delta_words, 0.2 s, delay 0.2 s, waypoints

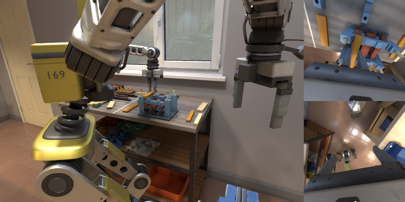R 235 171 389, 0 100 0, 21 0 -98, 110. L -10 276 971, -7 99 -13, 89 0 -45, 18. Base. Camera 402, -1 33 94, 100 4 0

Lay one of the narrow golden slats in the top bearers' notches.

R down 1 L down 3 away 1 close 18 B500500500
